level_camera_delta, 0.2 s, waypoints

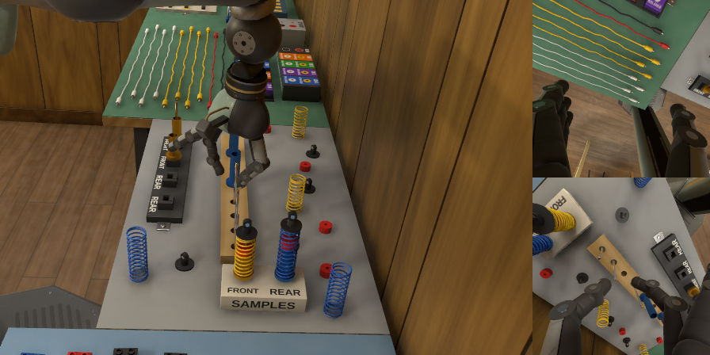R -17 484 738, -9 99 5, -86 -10 50, 26, tips 0 -22 145, 23 102 129, 0 21 147, -23 99 133. L -220 371 1342, 0 100 0, 37 0 -93, 126, tips 0 76 145, 23 -74 147, 0 -74 147, -23 -74 147. Base. Camera 1451, 5 55 83, 100 -8 0

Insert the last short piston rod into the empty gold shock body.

R513516472500501499501t500499500i500501499m500500500r500504496 L500500501 B500500500
